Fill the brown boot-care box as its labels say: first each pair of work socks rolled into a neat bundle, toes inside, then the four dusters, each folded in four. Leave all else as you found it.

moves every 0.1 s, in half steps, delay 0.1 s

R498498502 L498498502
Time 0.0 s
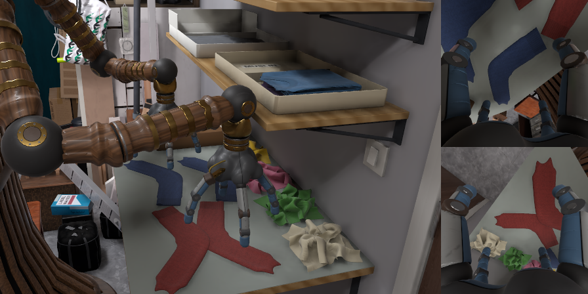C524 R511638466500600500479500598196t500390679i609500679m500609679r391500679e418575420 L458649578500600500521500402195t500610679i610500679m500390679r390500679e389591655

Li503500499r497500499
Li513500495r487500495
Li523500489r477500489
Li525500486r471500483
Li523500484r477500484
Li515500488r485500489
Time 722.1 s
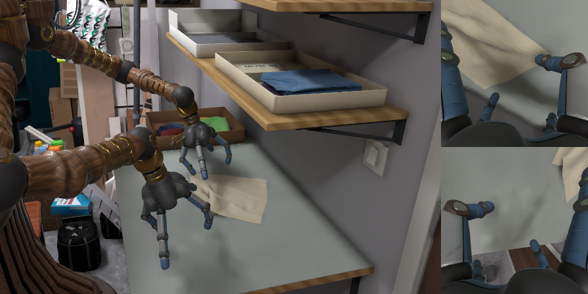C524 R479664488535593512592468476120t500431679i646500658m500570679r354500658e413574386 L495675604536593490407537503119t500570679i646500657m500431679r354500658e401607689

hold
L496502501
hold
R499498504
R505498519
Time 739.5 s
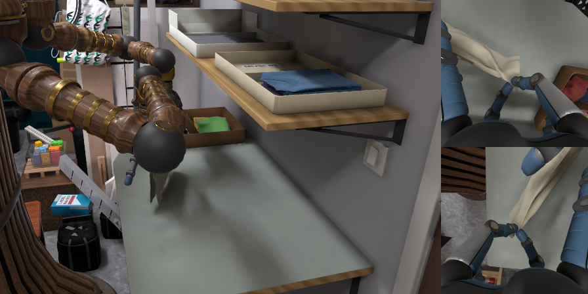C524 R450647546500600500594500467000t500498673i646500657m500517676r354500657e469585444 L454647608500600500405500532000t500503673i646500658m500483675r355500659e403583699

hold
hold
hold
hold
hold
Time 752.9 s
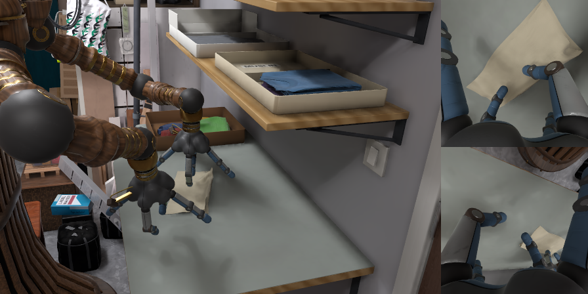C524 R460669502511596525516473595054t500463679i646500657m500537679r354500657e431554394 L480671573499600500506500600054t500537679i646500658m500463679r355500659e424615660

hold
L498500502
L498510502
L500522502
L500530502
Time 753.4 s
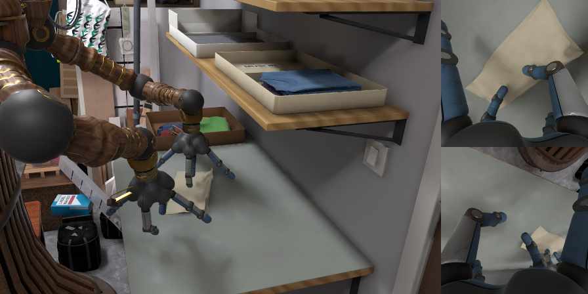C524 R460669502511596525516473595054t500463679i646500657m500537679r354500657e431554394 L480673574499600500506500600054t500537679i646500658m500463679r355500659e423616660

L498534502
L498532502
L498526502500498498500
L498514502
hold
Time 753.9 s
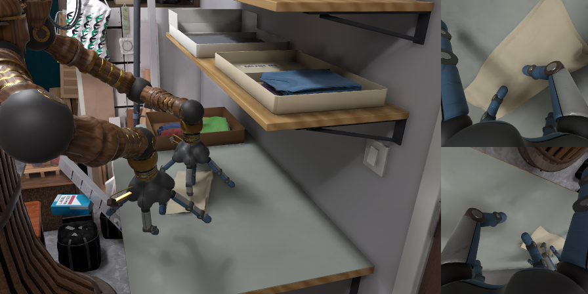C524 R460669502511596525516473595054t500463679i646500657m500537679r354500657e431554394 L480682574500600500505500600054t500537679i646500658m500463678r355500659e421619659

L498502502
Lm500500501
Lt500497500m500501501
Lt500495500m500504501
L498502502500500500500
Lt500495500m500505500
Lt500495500m500506500
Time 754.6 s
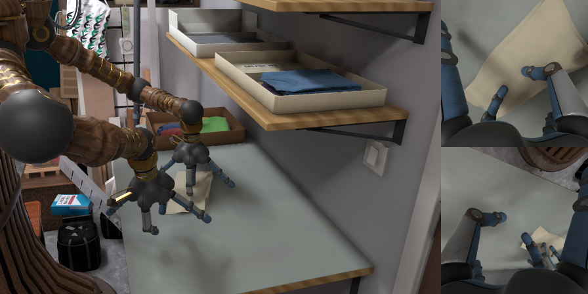C524 R460669502511596525516473595054t500463679i646500657m500537679r354500657e431554394 L480681573500600500505500600048t500533679i646500658m500465679r355500659e421619659

Lt500495500m500501500
Lt500495500m500499500
Lt500495500
Lt500495500
Lt500495500
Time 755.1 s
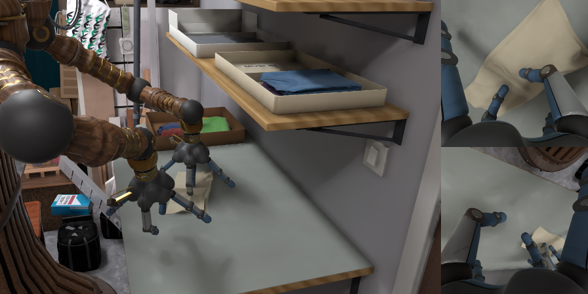C524 R460669502511596525516473595054t500463679i646500657m500537679r354500657e431554394 L480681574500600500505500600040t500526679i646500658m500467679r355500659e421619659

Lt500494500
Lt500494500
Lt500494499
Lt500494499
Lt500494500
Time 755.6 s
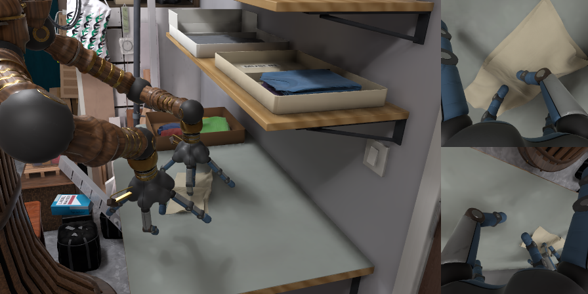C524 R460669502511596525516473595054t500463679i646500657m500537679r354500657e431554394 L480681574500600500505500600033t500518679i646500658m500466679r355500659e421619659

hold
Lt500495500
Lt500494499
hold
Lt500495500
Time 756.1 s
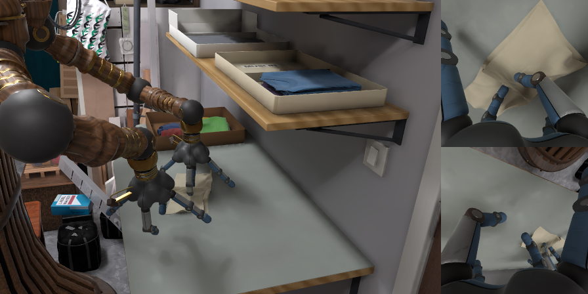C524 R460669502511596525516473595054t500463679i646500657m500537679r354500657e431554394 L480681574500600500505500600025t500511679i646500658m500466679r355500659e421619659

Lt500496500
Lt500495501
Lt500495501
Lt500489493i498500502m500516493r501500500
Lt500479484i494500505m500532484r504500503
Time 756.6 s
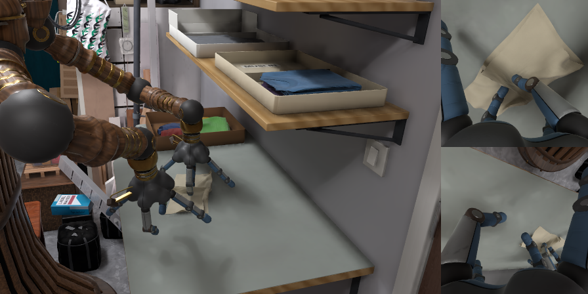C524 R460669502511596525516473595054t500463679i646500657m500537679r354500657e431554394 L480681574500600500505500600018t500504680i646500658m500466679r355500659e421619659

Lt500474477i492500506m500540475r507500506
Lt500480483i492500506m500531480r507500505
Lt500480484i492500506r506500504
Li492500506r505500504
Li492500505r508500505
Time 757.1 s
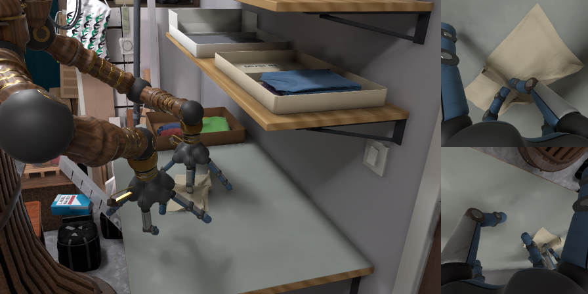C524 R460669502511596525516473595054t500463679i646500657m500537679r354500657e431554394 L480682574500600500505500600000t500496674i637500665m500477674r367500668e421619659

Li492500505r508500505
Li492500505r505500503
Li492500505r504500502
L498496502i491500505r504500502
L496484499500502498500i494500503
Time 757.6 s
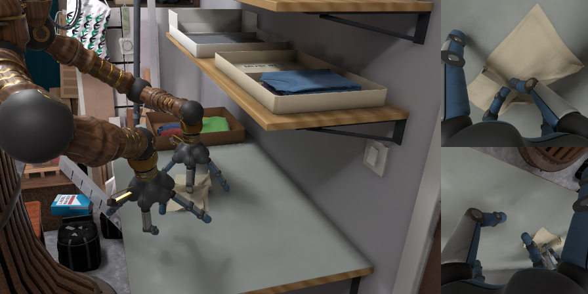C524 R460669502511596525516473595054t500463679i646500657m500537679r354500657e431554394 L480682574500600500505500600000t500496674i624500673m500477674r375500673e421619659

L496468499501502494500r504500502
L496460497501502492500i497500501
L494456497501504490500r503500501
L488454496504504486500i497500501r503500501
L484450496505504482500r503500501e508480511
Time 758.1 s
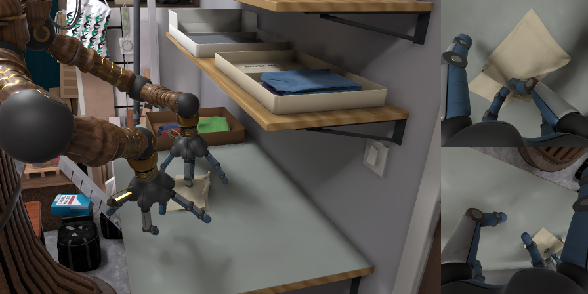C524 R460669502511596525516473595054t500463679i646500657m500537679r354500657e431554394 L479674573506600501507499600000t500496674i617500677m500477674r380500676e422617661

L482448495505506481500r503500501e510474514
L480448497505506482500e518458517
L478450499504506484500e523446522
L477452503504506486500e519450519
L477456503504506488500e520450517
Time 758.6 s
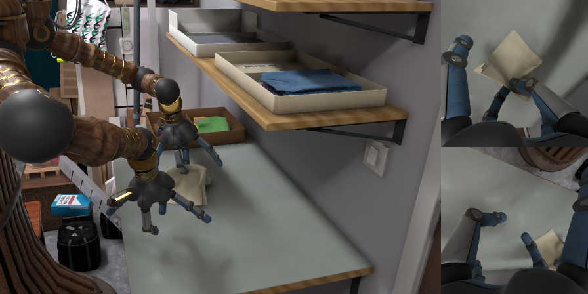C524 R460669502511596525516473595054t500463679i646500657m500537679r354500657e431554394 L475660572523597505512492599000t500496674i615500677m500477674r384500677e425607666

L477462505504506488500e520444515
L475466506505506491500e516452515
L475472506503506494500e512454512
L485484504502504498500e509470507
L495494503e504490503
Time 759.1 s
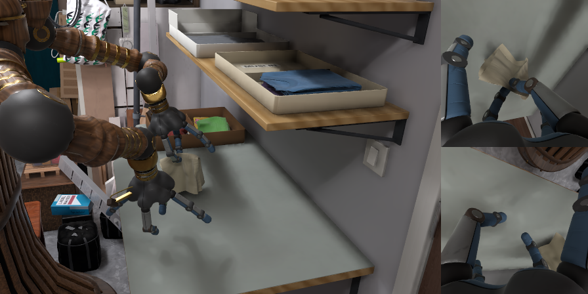C524 R460669502511596525516473595054t500463679i646500657m500537679r354500657e431554394 L470650573533594507516487598000t500496674i615500677m500477674r384500677e430594670

hold
hold
hold
hold
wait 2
L503502519500502498500
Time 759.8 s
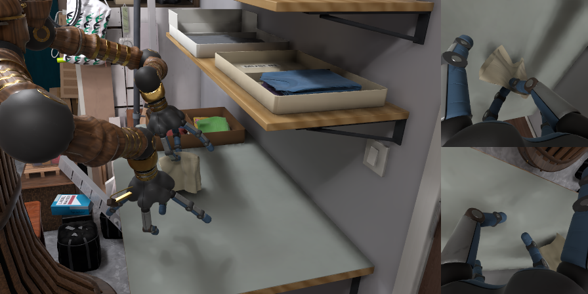C524 R460669502511596525516473595054t500463679i646500657m500537679r354500657e431554394 L469649573533594507517486598000t500496674i615500677m500477674r384500677e430592670

L511506536502504498500
L512510542502506498500
L512510542501506496500
L514510545503504496500
L513512546502504498500
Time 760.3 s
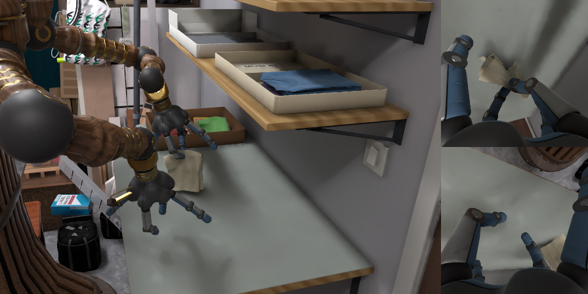C524 R460669502511596525516473595054t500463679i646500657m500537679r354500657e431554394 L473651583536593507521485597000t500496674i615500677m500477674r384500677e424591678

L515514547500504502500
L515516549495504505500
L514518553493502507500
L514520555493502509500
L516524555492502511500e461496533
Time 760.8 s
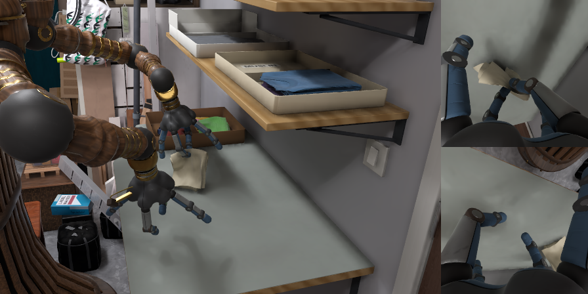C524 R460669502511596525516473595054t500463679i646500657m500537679r354500657e431554394 L478656596532595504524488596000t500496674i615500677m500477674r384500677e414590688

L518524557490502513500
L517524559490502513500
L519524560490504513500
L521526560488504512500
L523526560488504514500
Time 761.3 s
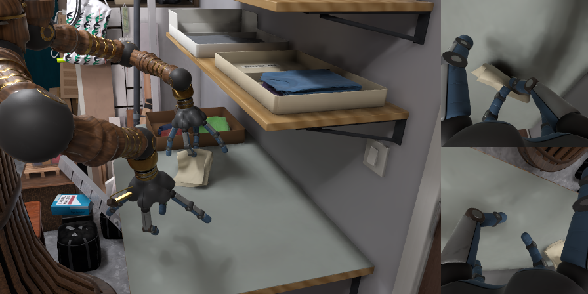C524 R460669502511596525516473595054t500463679i646500657m500537679r354500657e431554394 L483664612519598494528500596000t500496674i615500677m500477674r384500677e404590696

L523524560488504514500
L526522558488504514500
L526518556488504514500
L526514556488502512500
L528510555490498511500
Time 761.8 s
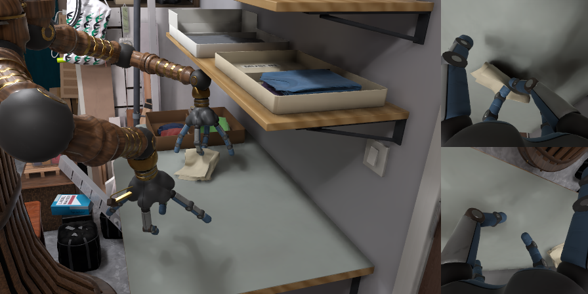C524 R460669502511596525516473595054t500463679i646500657m500537679r354500657e431554394 L490670628504598481531517594000t500496674i615500677m500477675r384500677e399592698

L529508551493494509500e515498492
L529504547493494507500e517496492
L529502547493494505500e518498491
L526502544495492505500
L522500540495488505500
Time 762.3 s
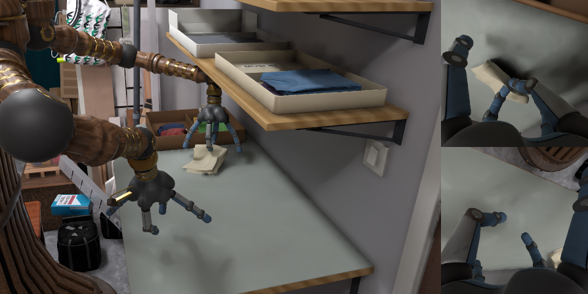C524 R460668502511596525516473595054t500463679i646500657m500537679r354500657e431554394 L498672641497596473524527593000t500496674i615500677m500477675r384500677e402592696

L519498537497486504500
L517496535498484502500
L517492533498482502500
L514492528497484504500
L508494517500490502500
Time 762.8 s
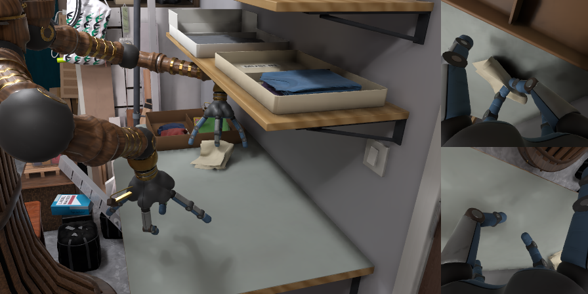C524 R460669502511596525516473595054t500463679i646500657m500537679r354500657e431554394 L504672651498595469509531595000t500496674i615500677m500477675r384500677e404592695

R498500500
hold
hold
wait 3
L498500498
hold
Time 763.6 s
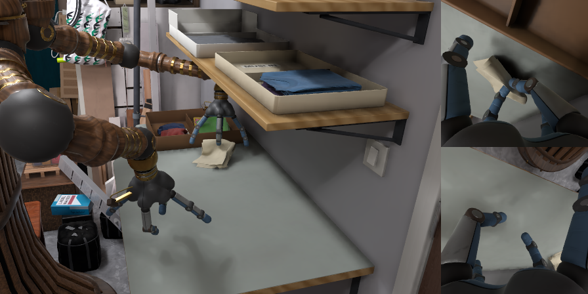C524 R460669502511596525516473595054t500463679i646500657m500537679r354500657e431554394 L505671653498595470507531595000t500496674i615500677m500477675r384500677e404591695

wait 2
Li502500498r498500498
Li509500495r491500494
Li511500494r489500494
Li513500493r487500493
Li511500493r488500492
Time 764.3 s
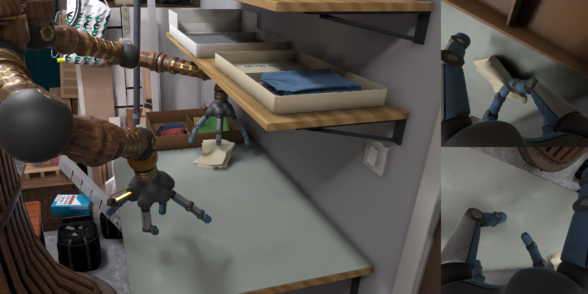C524 R460669502511596525516473595054t500463679i646500657m500537679r354500657e431554394 L505672652498595470507531595000t500496674i622500673m500477675r378500673e404591695

Li509500493r491500493
Li508500493r491500493
Li509500493r493500494
hold
hold
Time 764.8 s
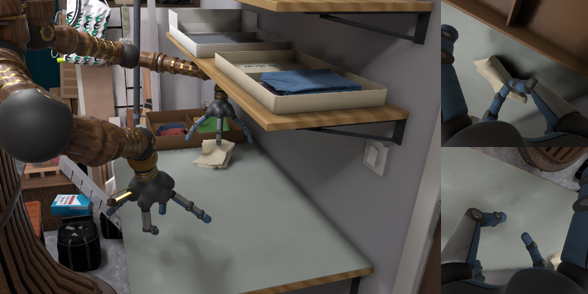C524 R460669502511596525516473595054t500463679i646500657m500537679r354500657e431554394 L505672652498595470507531595000t500496674i636500664m500477675r363500663e404591695

hold
Lr498500499e502528486
Le499550478
Le500552476
L498498500500500500500e500548474
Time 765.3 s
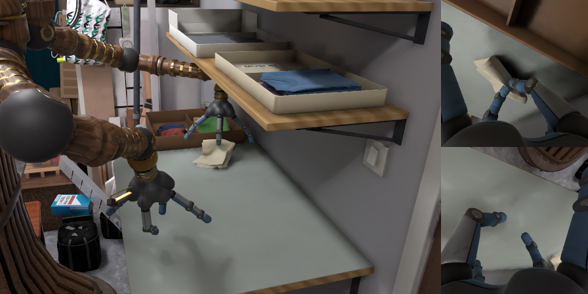C524 R460669502511596525516473595054t500463679i646500657m500537679r354500657e431554394 L505671652498595469507531595000t500496674i640500661m500477675r361500661e403597693

Le502548470
Le502546470
Le505544468
Le507538469
hold
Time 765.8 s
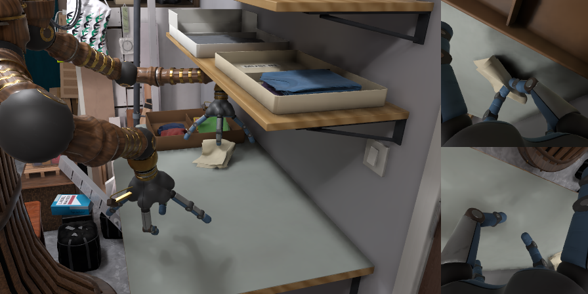C524 R460669502511596525516473595054t500463679i646500657m500537679r354500657e431555394 L505671652498595469507531595000t500496674i640500661m500477675r361500661e402610686

hold
L498498502e505504493
hold
hold
hold
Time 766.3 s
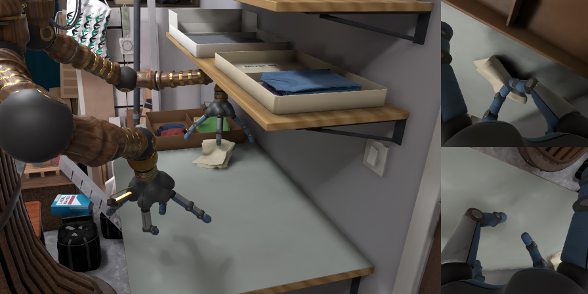C524 R460669502511596525516473595054t500463679i646500657m500537679r354500657e431554394 L505671652498595469507531595000t500496674i640500661m500477675r361500661e402614683

L500486510498494500500
L505476521494488499500
L506474527492486501500
L506474527492486501500
L506476529494486499500
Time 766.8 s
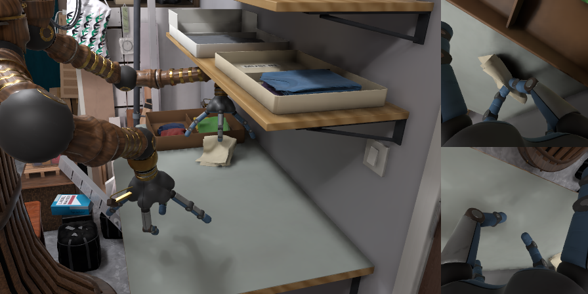C524 R460669502511596525516473595054t500463679i646500657m500537679r354500657e431555394 L506668656500594466500534594000t500496674i640500661m500477675r361500661e402613684

L505478533494486499500
L507480537494486499500
L506480541494488499500
L505484545494488499500
L503486547494488497500
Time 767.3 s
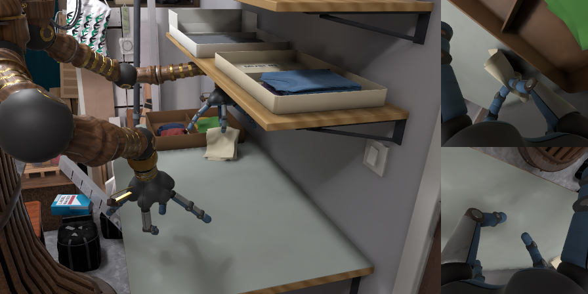C524 R460669502511596525516473595054t500463679i646500657m500537679r354500657e431555394 L509662665505592460488540591000t500496674i640500661m501476675r361500661e401610686

L499490548494490497500e496486512
L495496550496490499500e496484512
L490498551498492500500
L488498551500494498500
L488500553502494500500
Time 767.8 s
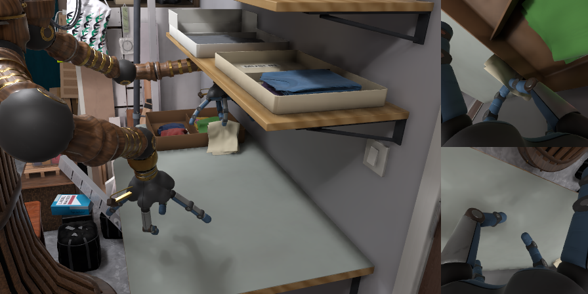C524 R460669502511596525516473595054t500463679i646500657m500537679r354500657e431554394 L509660679510590457479544587000t500496674i640500661m501476675r361500661e399607689

L488500553502494500500
L486500551
L484500550502496500500
L485500548
L485502546
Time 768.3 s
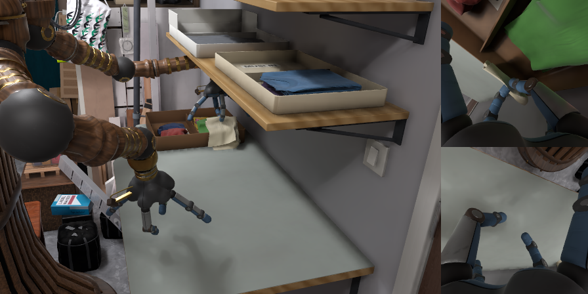C524 R460669503511596525516473595054t500463679i646500657m500537679r354500657e431554394 L506661694512590458475543587000t500496674i640500661m501476675r361500661e398605692

L484502542502500500500e504480511
L484500540
L484500540502500500500
L486502538504500501500
L489502535
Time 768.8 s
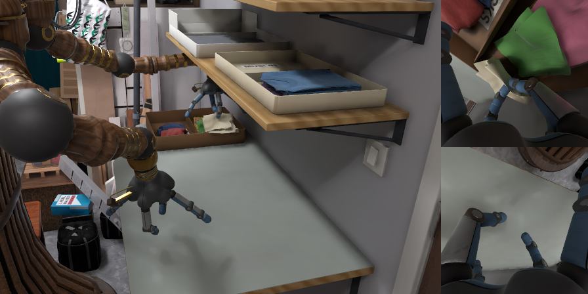C524 R460669503511596525516473595054t500463679i646500657m500537679r354500657e431554394 L502662706512590459475543587000t500496674i640500661m501476675r361500661e397601695

L489502533504500501500
L489502531506500501500
L490500529
L493498517
L497498504502500500500
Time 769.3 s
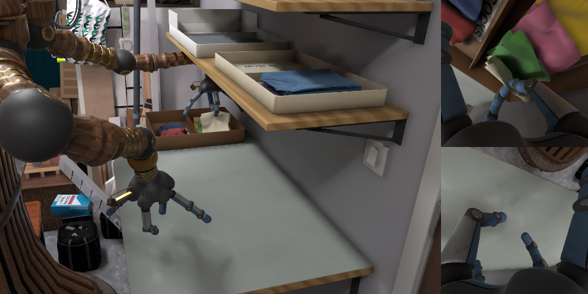C524 R460669503511596525516473595054t500463679i646500657m500537679r354500657e431555394 L499663716511592462475540588000t500496674i640500661m501476675r361500661e398598696

L498498498
hold
hold
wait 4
L495502503502500500500
L493506509504500503500
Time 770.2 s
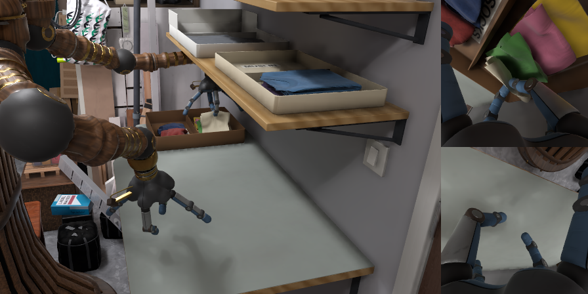C524 R460669503511596525516473595054t500463679i646500657m500537679r354500657e431555394 L499663717511592463475539589000t500496674i640500661m501476675r361500661e398598696

L492508515506500503500
L493510517508500501500
L491512517508500501500
L491512517508500501500
L492510515508498501500
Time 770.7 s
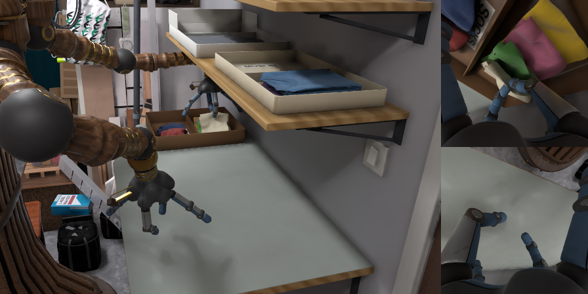C524 R460669503511596525516473595054t500463679i646500657m500537679r354500657e431555394 L498666721509594468474533591000t500496674i640500661m501477675r361500661e398597696

L494508511506498501500
L495504505504500501500
L498498502
hold
hold
